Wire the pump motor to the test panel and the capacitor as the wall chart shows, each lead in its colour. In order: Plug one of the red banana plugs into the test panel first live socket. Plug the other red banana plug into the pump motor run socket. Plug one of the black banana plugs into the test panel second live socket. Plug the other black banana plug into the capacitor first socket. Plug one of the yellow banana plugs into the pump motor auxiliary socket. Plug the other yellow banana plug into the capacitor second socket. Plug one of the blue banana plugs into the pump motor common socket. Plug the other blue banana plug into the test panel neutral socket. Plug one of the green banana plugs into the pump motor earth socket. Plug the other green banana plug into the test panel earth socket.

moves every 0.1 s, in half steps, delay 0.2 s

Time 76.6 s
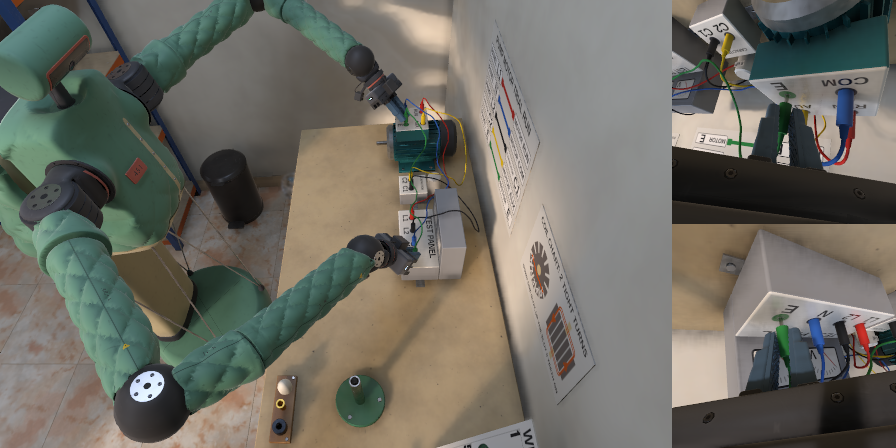C551 R521735415557570544439500580011e402664305 L526710522557570457561500579012e408650637

R497526499 L499524498
R498528501499500503500 L499528498
R497524499 L499522498
R497526499 L499524498
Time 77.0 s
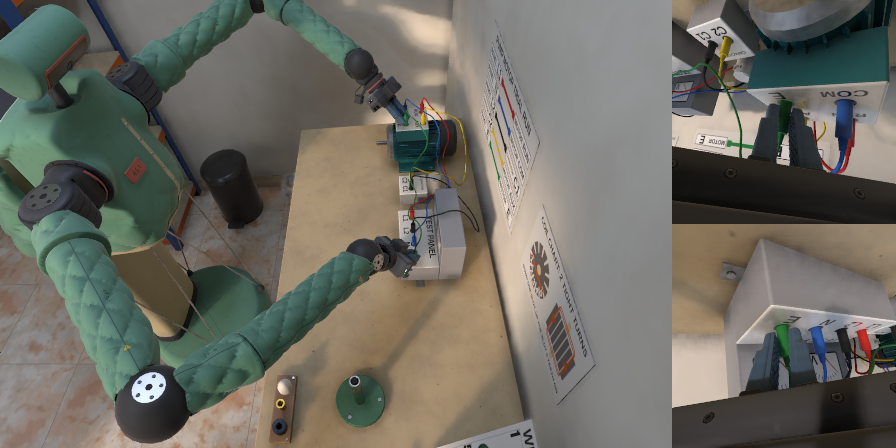C551 R521737415558569544439500580011e402665305 L526712522558569456561500579012e409651637

hold
hold
R497516499 L499514498e513498489
R497506499 L499504498e511492490
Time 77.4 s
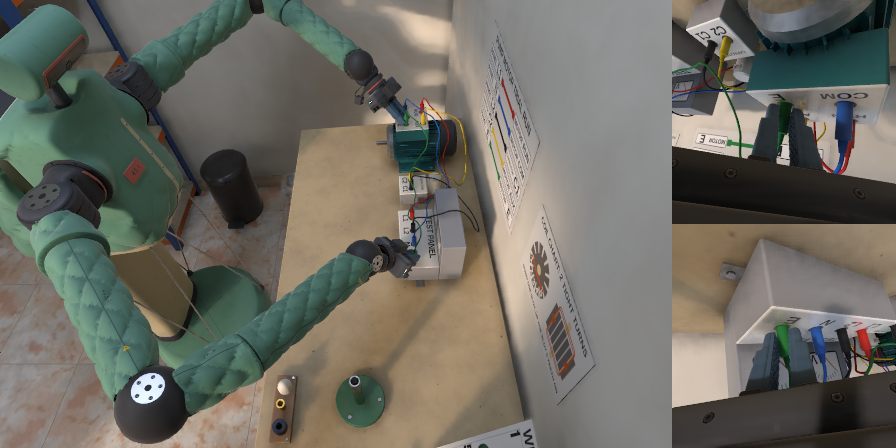C551 R521737415559568544439500580011e402666305 L526712522558568456561499579012e409652637

R497500499 L499498498e511494490
R497496499 L497494499e508496493
R497494499
R497494499498502501511 L497494499500500500511
